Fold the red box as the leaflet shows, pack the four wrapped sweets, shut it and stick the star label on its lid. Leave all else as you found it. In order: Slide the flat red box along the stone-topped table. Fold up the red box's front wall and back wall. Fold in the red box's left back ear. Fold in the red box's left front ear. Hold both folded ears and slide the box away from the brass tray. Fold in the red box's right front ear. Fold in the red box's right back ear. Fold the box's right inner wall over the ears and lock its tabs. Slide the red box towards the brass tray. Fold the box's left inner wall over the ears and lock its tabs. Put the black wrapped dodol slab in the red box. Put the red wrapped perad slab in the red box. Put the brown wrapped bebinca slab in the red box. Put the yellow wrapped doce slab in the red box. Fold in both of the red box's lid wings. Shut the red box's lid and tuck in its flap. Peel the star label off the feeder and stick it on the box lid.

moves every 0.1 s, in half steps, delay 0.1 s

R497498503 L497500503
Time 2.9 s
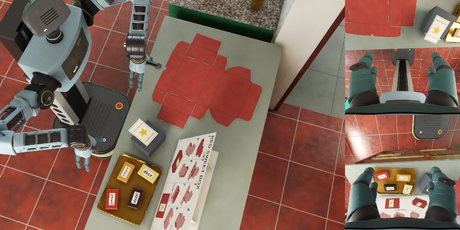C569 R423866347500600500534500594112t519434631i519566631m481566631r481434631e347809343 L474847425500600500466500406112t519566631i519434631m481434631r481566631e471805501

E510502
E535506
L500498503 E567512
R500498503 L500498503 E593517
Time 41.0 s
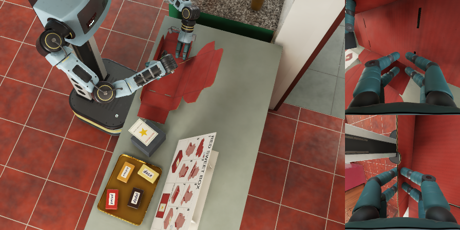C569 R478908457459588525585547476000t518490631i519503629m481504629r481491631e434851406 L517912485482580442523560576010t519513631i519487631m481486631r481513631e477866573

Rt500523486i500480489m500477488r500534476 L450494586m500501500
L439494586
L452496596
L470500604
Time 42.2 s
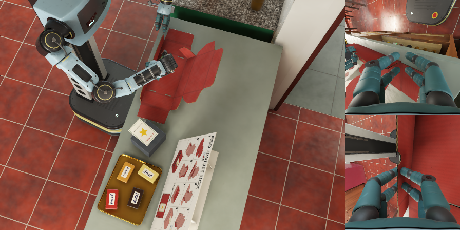C569 R478908457459588525585547476000t518490631i519503629m481504629r481492631e435851406 L490912522482580442524560576010t519513631i519487631m481487631r481513631e453842608

L509500437
L548502449
L567504455
L563506452
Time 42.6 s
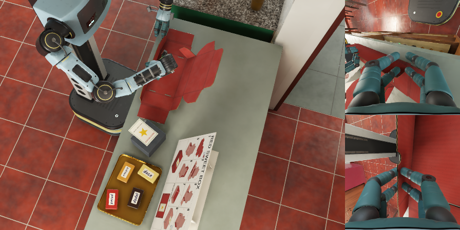C569 R478908457459588525585547476000t518490631i519503629m481504629r481492631e435851406 L492912513481580443524560576010t519513631i519487631m481487631r481513631e458846605

L550510439
L535514432
L519512429m500499500
L508508433501500497500
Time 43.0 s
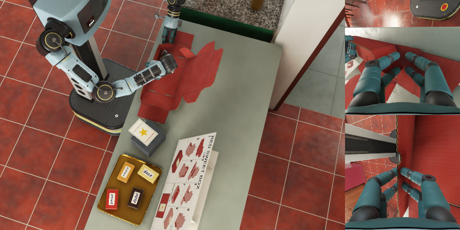C569 R478908457459588525585547476000t518490631i519503629m481504629r481492631e435851406 L500915503481580442523561576010t519513631i519487631m481488631r481513631e464856596

Rt501524486i499481490m499478489r500534475 L500502441m500498501
L496500448
L491500452
L484498450i500497501m500501500
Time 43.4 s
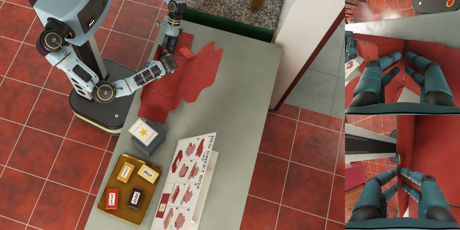C569 R478908457459588525585547476000t519490631i519503629m481504629r481492631e435851406 L501915493481580443524560576007t519513631i519490630m481486631r481513631e467862588

L477498455i500496501m500501500
L472498463
L479498476i500496501
Li500496501
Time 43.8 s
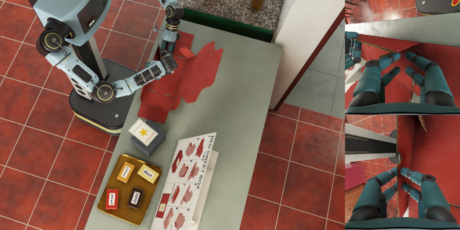C569 R478908457459588525585547476000t519490631i519503629m481504629r481492631e434851406 L498915486482580443524560576009t519513631i519488631m481487631r481513631e468866583

hold
L499500504
L512498534
L527496565
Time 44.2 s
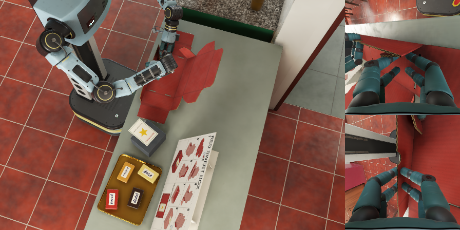C569 R478908457459588525585547477000t519490631i519503629m481504629r481492631e434851406 L497915485482580443524560576012t519513631i519485631m481487631r481513631e468866582

L541484590
L544468593502500499500t500506500i500494500m500493500r500506500
L538442565515500495500t500514500i500487499m500486499r500514500
L529420528531500491500i500489499
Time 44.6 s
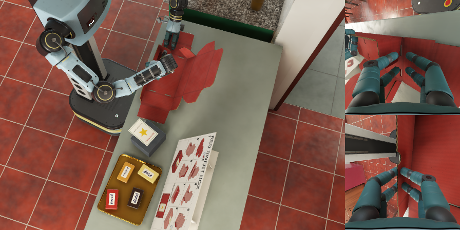C569 R478908457459588525585547476000t519490631i519503629m481504629r481492631e434851406 L504912500482580443524559577017t519516631i519482632m481485631r481516631e468859591

L521414493542500487500m500491500
Rt500524485i500482491m500479490r500535474 L516422469546500486500i500497500r500504500
L511444441548500485500
L506462423544500486500m500499500
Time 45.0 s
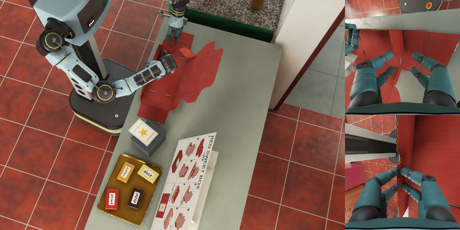C569 R478908457459588525585547476000t519490631i519503629m481504629r481492631e434851406 L508899499488592463528539588037t519527631i519473631m481474631r481527631e477855588

L502478435532500489500
hold
hold
hold
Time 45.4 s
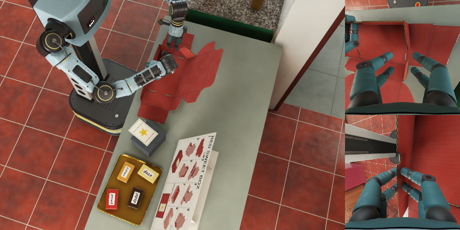C569 R478908457459588525585547476000t519490631i519503629m481504629r481491631e434851406 L509896490493598480529521593038t519527631i519473631m481473631r481527631e486859571

hold
hold
L499524496511500496500
L501550496523500492500
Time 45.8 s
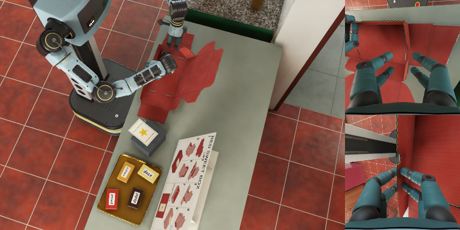C569 R478908457459588525585547476000t519490631i519503629m481504629r481491631e434851406 L509896490494598480529521593038t519527631i519473631m481473631r481527631e487859571

L499568492531500491500
L502568493530500489500
L499548496523500492500
hold
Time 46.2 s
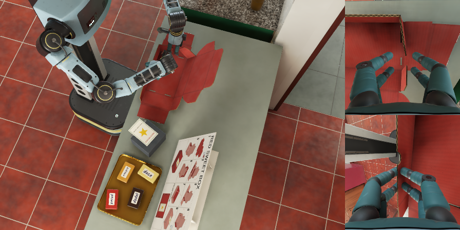C569 R478908457459588525585547476000t519490631i519503629m481504629r481491631e434851406 L509907489498600497530504595038t519527631i519473631m481473631r481527631e487861565

hold
L497500499t500495500i500505500m500505500r500495500
hold
Rt499525485i500483492m500480490r500535473 Lt500495500i500505500m500505500
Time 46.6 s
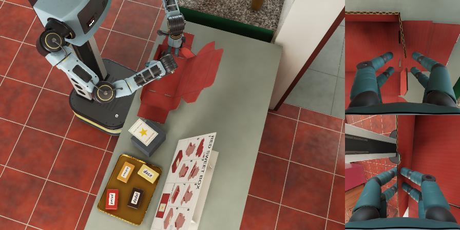C569 R478908457459588525585547476000t519490631i519503629m481504629r481491631e434851406 L509908490500600500530500595034t519525631i519475631m481475631r481525631e488862562

L497500499t500495500i500505500m500505500r500495500
Lt500495500i500505500m500505500r500496500
Lt500495500i500505500m500505500r500496500
Lt500495500i500505500m500505500r500496500
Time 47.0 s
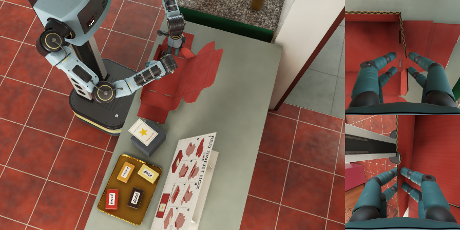C569 R478908457459588525585547476000t518490631i519503629m481504629r481492631e434851406 L509909489500600500530500595022t519519631i519480631m481481631r481520631e488862562

Lt500495500i500505500m500505500r500496500
Lt500495500i500505500m500505500r500496500
Lt500495500i500505500m500505500r500496500
Lt500495500i500505500m500505500r500495500
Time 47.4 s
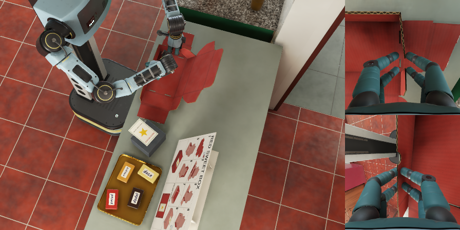C569 R478908457459588525585547476000t518490631i519503629m481504629r481492631e434851406 L509909489500600500530500595011t519513631i519486631m481486631r481516631e488862562

Lt500495500i500505500m500505500
Lt500495500i500505500m500505500r500495500
Lt500495500i500505500m500505500r500495500
Lt500499500i500503500m500505500r500495500
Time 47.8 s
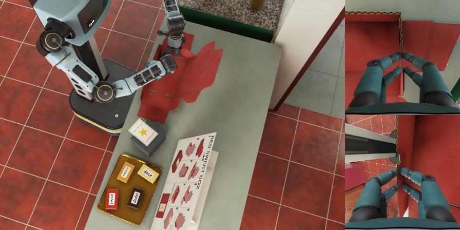C569 R478908457459588525585547476000t518490631i519503629m481504629r481492631e434851406 L509909489500600500530500595002t519508631i519490631m481491631r481512631e488862562

Li500500499r500495500
Lt500496498i500506497m500504498r500496498
Lt500492496i500511495m500508495r500492495
Rt500525484m500481491r500535472 Lt500490495i500515493m500513493r500488493
Lt500491496i500514494
hold
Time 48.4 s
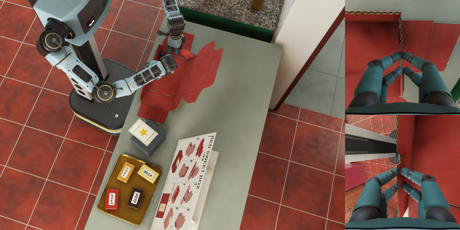C569 R478908457459588525585547476000t518490631i519503629m481504629r481492631e434851406 L509909489500600500530500595000t519506631i519492631m481494631r481509630e488862562

Lr500489495
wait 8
L497500499
L491508499
L482520498
L477530502
L476540504
L479542506
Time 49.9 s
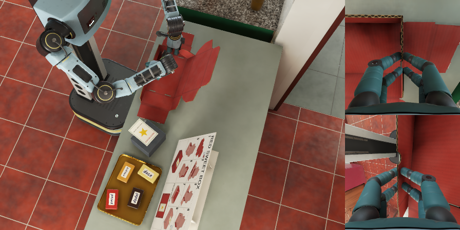C569 R478908457459588525585547476000t518490631i519503629m481504629r481492631e434851406 L508910489500600500530500595000t518506631i519492631m481494630r481509630e487863562

L481544505
L485542505
L489540504
L492530503
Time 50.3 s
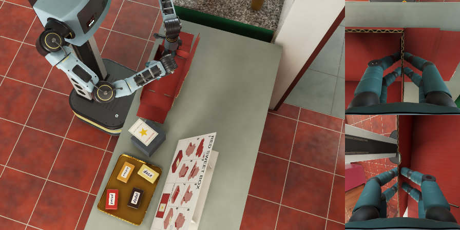C569 R478908457459587525585547476000t518491630i519503629m481504629r481492631e434851406 L505916490500600500530500595000t518506631i519492631m481495630r481509630e485864564

L494520502501500502500
L498508501503500509500
L500500500507500519500
L498500501506500517500
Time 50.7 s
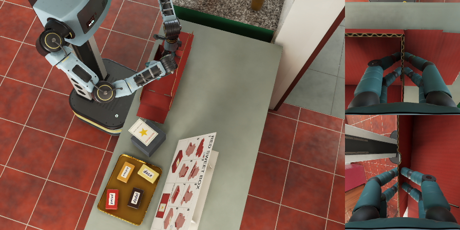C569 R478908457459587526585547476000t518491630i519503629m481504629r481492631e434851406 L504918490498600500530500595000t518506630i519492631m481495630r481509630e484865563

hold
hold
hold
R498508513t500526483i500480490m500478490r500537469 L499500515t500489495i500517491m500515493r500485493
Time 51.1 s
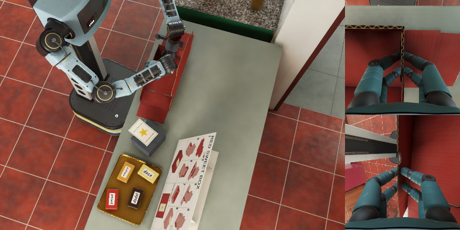C569 R478908457459587525585547476000t518490630i519503629m481504629r481492631e434851406 L504918490492600502530500595000t518506631i519492631m481495630r481509630e485864561

R500506530t500528481i500478488m500476488r500539467e513500519 L503496533t500482490i500528483m500525485r500475486
R508506557r500539466e524500536 L510496558t500477485i500535475m500532477r500468478
R513506578m500476487e532500552 L518496579t500477485i500535474m500532476r500468477
R516506592 L518498591
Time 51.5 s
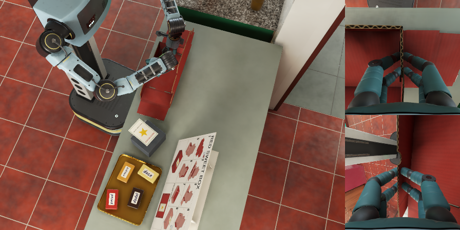C569 R479908463458587525585547476000t518491630i519503629m481504629r481492631e436851408 L505918496492600503530500595000t518505630i519493631m481495630r481508630e485863565

R517506596 L519498595
R517506596 L519498595r500468478
R516506592 L518498591
R514508580 L516500579
